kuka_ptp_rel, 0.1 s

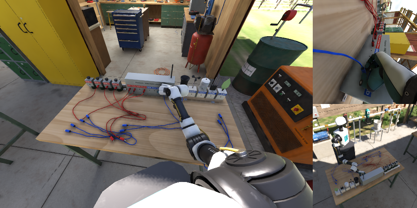R joints 23 17 88 33 -56 -79, 627 -327 60, 63 -37 -68, 50 86 0, 9, tips 17 30 107, 17 65 108, 7 43 70, -10 41 61, -21 40 56. Torso joints 395. Base. Head -22 48. Camera 71 -34 635, 61 -25 -75, -37 -93 0

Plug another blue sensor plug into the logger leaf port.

PTP_REL {A1 -1.19, A2 0.08, A3 3.43, A4 -0.89, A5 -1.75, A6 1.77}
GRIP(9.8)
SET_ring({ring_x 0.1, ring_y 0.2, ring_z 0.9})
